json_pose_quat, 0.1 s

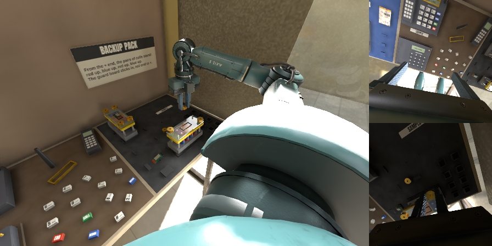R 386 -466 122, 1 0 -100, -35 -94 0, 21. L 467 105 283, 0 0 -100, 0 -100 0, 110. Base. Head -53 39. Camera 81 -68 440, 47 -62 -63, -80 -61 0
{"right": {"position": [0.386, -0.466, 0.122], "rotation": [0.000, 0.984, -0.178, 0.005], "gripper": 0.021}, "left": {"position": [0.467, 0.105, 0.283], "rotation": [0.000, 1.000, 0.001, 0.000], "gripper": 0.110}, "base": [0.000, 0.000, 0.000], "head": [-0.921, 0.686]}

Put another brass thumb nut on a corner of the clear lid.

{"right": {"position": [0.348, -0.467, 0.122], "rotation": [0.003, 0.998, -0.070, 0.002], "gripper": 0.013}}
